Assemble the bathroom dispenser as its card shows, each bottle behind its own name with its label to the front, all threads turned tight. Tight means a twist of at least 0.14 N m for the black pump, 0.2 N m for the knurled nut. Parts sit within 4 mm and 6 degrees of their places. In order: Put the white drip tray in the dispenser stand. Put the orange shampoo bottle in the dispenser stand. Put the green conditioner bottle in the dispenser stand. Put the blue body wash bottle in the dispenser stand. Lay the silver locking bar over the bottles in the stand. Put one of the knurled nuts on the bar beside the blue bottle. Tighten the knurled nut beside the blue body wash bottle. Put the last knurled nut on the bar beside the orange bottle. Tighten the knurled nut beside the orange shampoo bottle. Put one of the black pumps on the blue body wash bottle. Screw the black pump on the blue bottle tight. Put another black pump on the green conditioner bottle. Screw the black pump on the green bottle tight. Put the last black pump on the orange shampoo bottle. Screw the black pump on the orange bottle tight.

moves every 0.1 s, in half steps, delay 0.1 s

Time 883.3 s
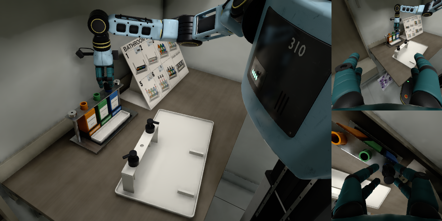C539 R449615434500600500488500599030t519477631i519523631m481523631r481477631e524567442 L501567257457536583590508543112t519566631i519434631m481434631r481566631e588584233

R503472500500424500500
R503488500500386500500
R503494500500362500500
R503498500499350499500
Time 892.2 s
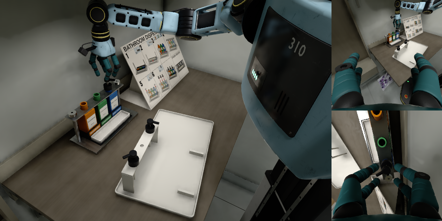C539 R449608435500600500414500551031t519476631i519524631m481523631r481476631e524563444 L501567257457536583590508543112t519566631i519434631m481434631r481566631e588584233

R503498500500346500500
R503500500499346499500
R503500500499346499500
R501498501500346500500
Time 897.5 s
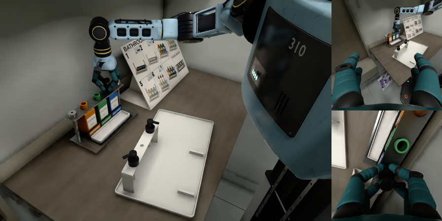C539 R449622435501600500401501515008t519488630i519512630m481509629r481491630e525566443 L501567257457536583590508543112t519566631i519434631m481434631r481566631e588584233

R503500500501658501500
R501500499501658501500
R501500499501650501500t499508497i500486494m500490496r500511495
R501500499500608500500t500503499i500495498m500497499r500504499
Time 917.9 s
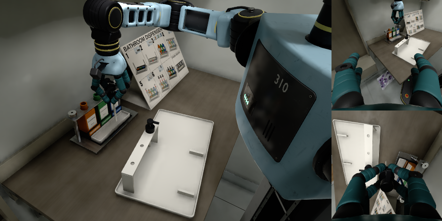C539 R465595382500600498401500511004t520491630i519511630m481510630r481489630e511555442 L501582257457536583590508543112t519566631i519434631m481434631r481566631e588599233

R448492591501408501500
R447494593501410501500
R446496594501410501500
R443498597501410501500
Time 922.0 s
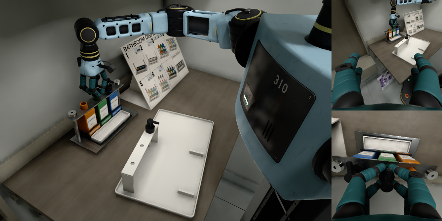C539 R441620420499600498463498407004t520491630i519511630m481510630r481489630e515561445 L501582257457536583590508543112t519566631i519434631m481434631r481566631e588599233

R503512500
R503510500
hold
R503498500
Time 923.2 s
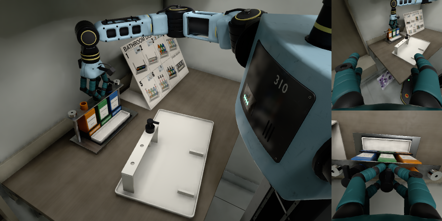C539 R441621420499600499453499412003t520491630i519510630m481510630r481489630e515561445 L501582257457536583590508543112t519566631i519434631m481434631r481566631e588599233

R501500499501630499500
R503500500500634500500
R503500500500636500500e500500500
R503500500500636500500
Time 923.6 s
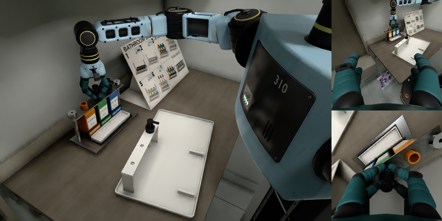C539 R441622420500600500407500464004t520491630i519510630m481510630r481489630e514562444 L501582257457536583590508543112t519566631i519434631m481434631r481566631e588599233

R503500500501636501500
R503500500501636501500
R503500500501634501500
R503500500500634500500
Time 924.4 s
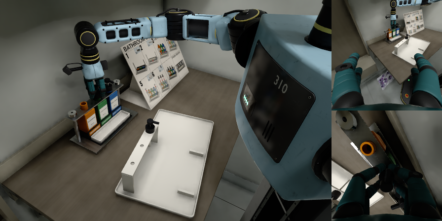C539 R441622420500600500461500592003t520491630i519510630m481510630r481489630e514564444 L501582257457536583590508543112t519566631i519434631m481434631r481566631e588600233

R503500500500552500500t499498500i500499499m500500499r500501499
Rt499493501i500506501m500506501r500494501
Rt499492501i500507501m500507501r500494501
Rt499493501i500506501m500507501r500494501
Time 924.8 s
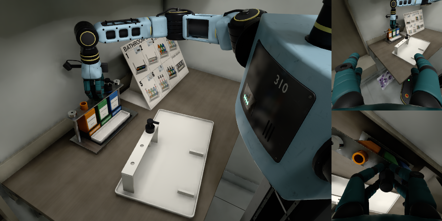C539 R441622420500600500491500600011t519486630i519514631m481513630r481486630e514564444 L501582257457536583590508543112t519566631i519434631m481434631r481566631e588599233

Rt499497501i500505501m500506501
Ri500502500m500502500r500498500
Rt500501500i500500499r500499500
Ri500499500m500499500r500501500
Ri500499500r500501500
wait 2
R501484499t500496500i500504500m500503500r500496500
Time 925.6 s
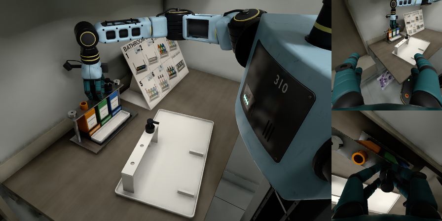C539 R441622420500600500491500600019t518482631i519518631m481518631r481482631e514564444 L501582257457536583590508543112t519566631i519434631m481434631r481566631e588599233

R501468499
R501442501m500503500
R501426501500498500500
R503432500500484500500
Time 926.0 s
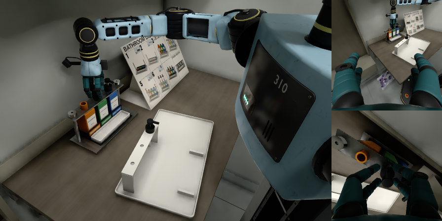C539 R441618420500600500491500600026t518479631i519521631m481521631r481479631e514562444 L501582257457536583590508543112t519566631i519434631m481434631r481566631e588599233

R503450500500464500500
R503472500500426500500
R501486501500392500500
R501494501500370500500e497492500
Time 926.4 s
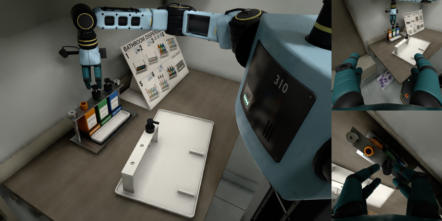C539 R441609420500600500473500596027t518478631i519522631m481521631r481479631e514560444 L501582257457536583590508543112t519566631i519434631m481434631r481566631e588599233

R503498500500360500500
R503498500500356500500
R503498500500354500500
R503500500500354500500
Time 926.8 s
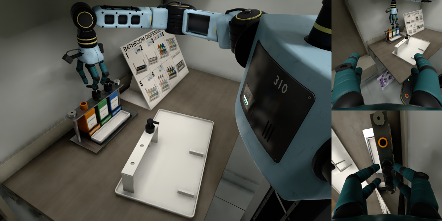C539 R441608420499600500414500552027t518478631i519522631m481521631r481478631e514559445 L501582257457536583590508543112t519566631i519434631m481434631r481566631e588600233

R503500500500354500500
R501500501500354500500e496492499
R501498501501356499500
R503498500501356499500
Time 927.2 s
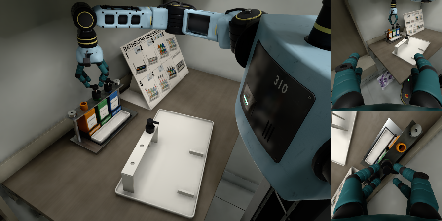C539 R441608420500600499404499472027t518478631i519522631m481521631r481478631e514559445 L501582257457536583590508543112t519566631i519434631m481434631r481566631e588600233

R501498499500354500500
R501498499500354500500
R503500500500362500500
R503500500500400500500
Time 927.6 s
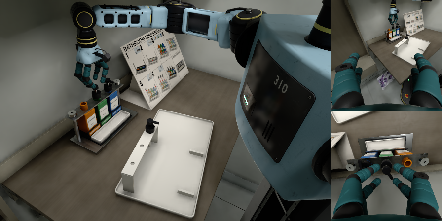C539 R441608420500600500455500411027t518478631i519522631m481521631r481478631e514558445 L501582257457536583590508543112t519566631i519434631m481434631r481566631e588600233

hold
R503498500500478500500
hold
hold
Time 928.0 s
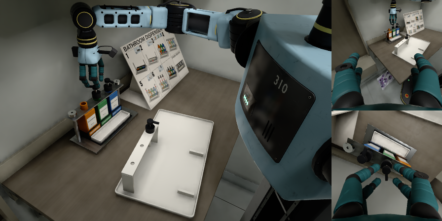C539 R441608420500600500497500400027t518478631i519522631m481521631r481478631e514558445 L501582257457536583590508543112t519566631i519434631m481434631r481566631e588600233

hold
R500514500500502500500
R499532501500504500500
R499552501
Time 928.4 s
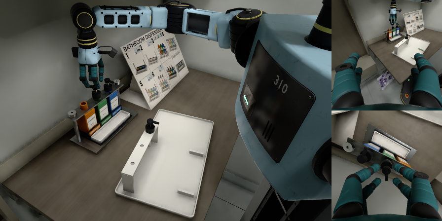C539 R441609420500600500497500400027t518478631i519522631m481521631r481478631e514558445 L501582257457536583590508543112t519566631i519434631m481434631r481566631e588600233

R501562501i500499500r500501500e500514497
R503558500t500504499i500494498m500494498r500506498e500512497
R503546500t500505500i500495500m500495500r500505500e501508499
R503528500i500495500r500504500
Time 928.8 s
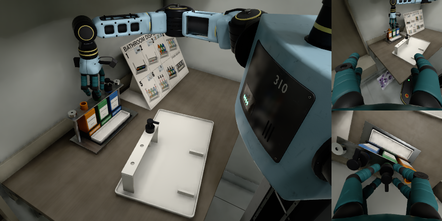C539 R441619420500600500496500400023t518480631i519519630m481519630r481481630e514561444 L501582257457536583590508543112t519566631i519434631m481434631r481566631e588599233

Rt500504501i500497501m500497501r500503501
Rt500505500i500496500m500496500r500504500
Rt500505500i500495500m500495500r500504500
Rt500501500i500495500m500495500r500505500
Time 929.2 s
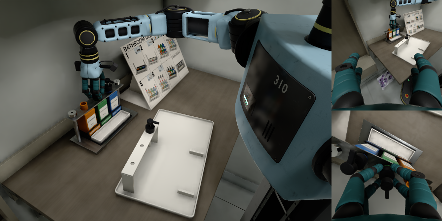C539 R441621420500600500496500400014t518485631i519515631m481515631r481485631e514561444 L501582257457536583590508543112t519566631i519434631m481434631r481566631e588600233

Ri500501500m500501500r500504500
Rt500504499i500496499m500497499r500503499
Rt500509497i500489496m500490496r500509496
Rt500511495i500484493m500485493r500512494
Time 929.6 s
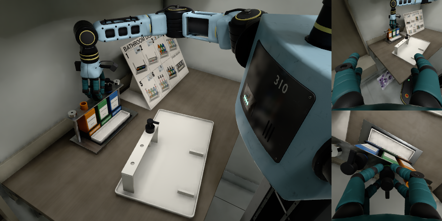C539 R441621420500600500496500400012t518486631i519514631m481514631r481488631e514561444 L501582257457536583590508543112t519566631i519434631m481434631r481566631e588599233

R503500500500508500500t500509496m500486494
R503500500500546500500i500486494r500511495
R503500500500592500500
R503500500500626500500
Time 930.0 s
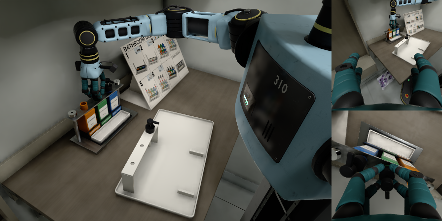C539 R441622420500600500483500401008t519488631i519512631m481511630r481489630e514561444 L501582257457536583590508543112t519566631i519434631m481434631r481566631e588600233

R501500499500642500500t500510496i500485493m500487494r500512494
R503500500500648500500t500511495i500483492m500485493r500514493
R501500499501650501500t500512495i500481491m500483492r500516493e499500499
R503500500501650501500r500515493
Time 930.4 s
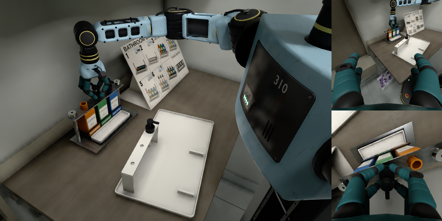C539 R441622420500600500418500443008t519488630i519512631m481511630r481490630e514563444 L501582257457536583590508543112t519566631i519434631m481434631r481566631e588599233

R501500501501650501500m500484493
R501500501500650500500i500483492r500516493
R503500500500650500500
R503500500500650500500
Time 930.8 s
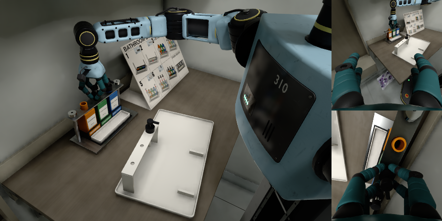C539 R441622420500600500403500523005t520490630i519511630m481509630r481490630e514563444 L501582257457536583590508543112t519566631i519434631m481434631r481566631e588599233

R503500500501650501500e500500500
R501500499501650501500
R503500500501642501500r500515493
R500500500500602503500t499506497i500488494m500490495r500510495
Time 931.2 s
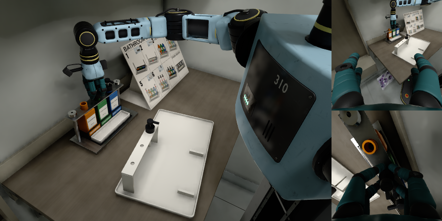C539 R441622420500600500453500588005t520490630i519511630m481510630r481490630e514564443 L501582257457536583590508543112t519566631i519434631m481434631r481566631e588599233

R501500501499558501500t499498500i500499499m500500499r500500499
Rt499493501i500506501m500507501r500494501
Rt499493501i500507501m500508501r500493501
Rt499494501i500507501m500508502r500493502
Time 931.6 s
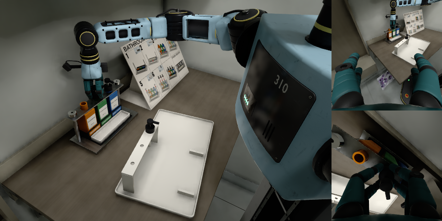C539 R441622420500600500486500599012t519486630i519513630m481513630r481487630e514564443 L501582257457536583590508543112t519566631i519434631m481434631r481566631e588599233

Ri500505501r500495501
Rt500499500i500501500m500502500r500498500
Rt500501500m500499500r500500499
Rr500501500
hold
R501498499
hold
R503490500t500496500i500503500m500504500r500496500
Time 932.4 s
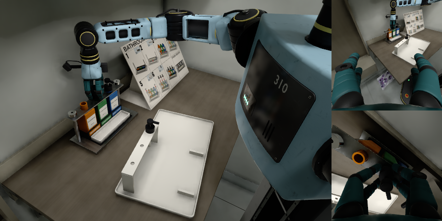C539 R441622420500600500486500599019t519482631i519518631m481518631r481482631e514564443 L501582257457536583590508543112t519566631i519434631m481434631r481566631e588599233

R503478500
R503456500i500503500
R503434500
R501428499500490500500
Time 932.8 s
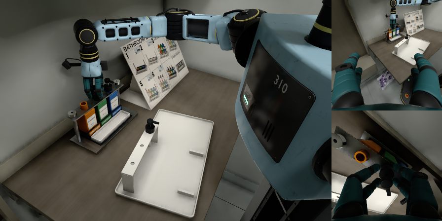C539 R441619420500600500486500599026t519479631i519521631m481521631r481479631e514563444 L501582257457536583590508543112t519566631i519434631m481434631r481566631e588599233

R501438499500474500500
R503460500501444499500
R501478501501410499500
R501492501500382500500e497490500
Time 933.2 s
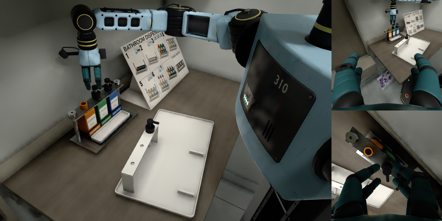C539 R441609420500600500474500596027t519479631i519521631m481521631r481478631e514561444 L501582257457536583590508543112t519566631i519434631m481434631r481566631e588599233

R501496501500366500500e499488501
R503498500500360500500
R503498500500358500500
R503500500500356500500
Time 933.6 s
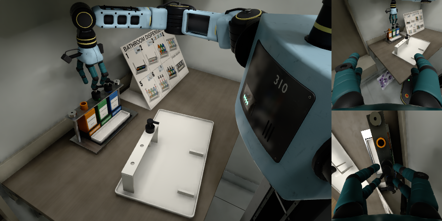C539 R441608420500600500418500557027t519479631i519521631m481521631r481478631e514559444 L501582257457536583590508543112t519566631i519434631m481434631r481566631e588599233

R503500500499356499500
R503500500499356499500
R501498501500358500500
R501498501500358500500
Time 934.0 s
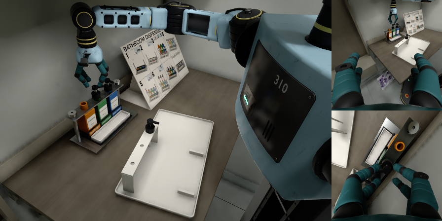C539 R441608420500600500402500479027t519479631i519521631m481521631r481478631e514559444 L501582257457536583590508543112t519566631i519434631m481434631r481566631e588599233

R503498500500358500500e496492499
R501500499500356500500
R501500499500356500500
R503500500500356500500
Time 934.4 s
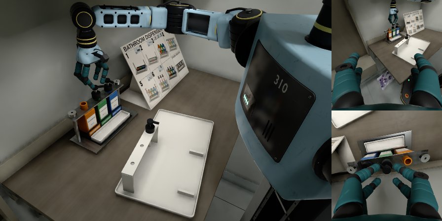C539 R441608420500600500448500415027t519479631i519521631m481521631r481478631e514558444 L501582257457536583590508543112t519566631i519434631m481434631r481566631e588599233

R503498500500356500500
R503498500500382500500
R503498500500424500500
hold
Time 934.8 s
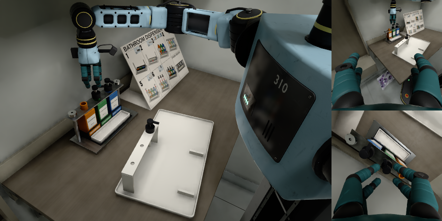C539 R441608420500600500523500403027t519479631i519521631m481521631r481478631e514558444 L501582257457536583590508543112t519566631i519434631m481434631r481566631e588599233

hold
hold
hold
R500516500500482500500
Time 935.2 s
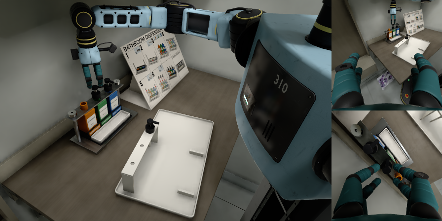C539 R441608420500600500538500408027t519479631i519521631m481521631r481478631e514558444 L501582257457536583590508543112t519566631i519434631m481434631r481566631e588599233

R500534500500468500500
R500554500500468500500
R500564500t500501500i500499500m500499500r500501500
R501558499t500505499i500493498m500493498r500507498e500510497
